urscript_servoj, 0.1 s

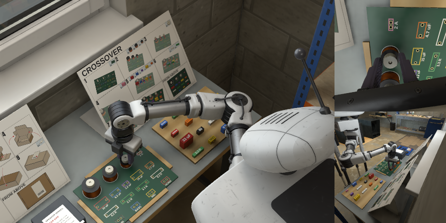R joints 45 86 -82 114 89 -99 138, 680 87 812, 0 0 -100, -93 -36 0, 33. Torso joints 521. Base. Camera -130 546 2180, 50 -39 -77, -61 -79 0
servoj([0.7912, 1.4964, -1.4310, 1.9947, 1.5602, -1.7295, 2.4038])
rq_move(179)
set_torso([0.521])
set_base([0.000, 0.000, 0.0000])

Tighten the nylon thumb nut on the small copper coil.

servoj([0.7896, 1.4849, -1.4233, 1.9950, 1.5524, -1.7411, 1.9066])
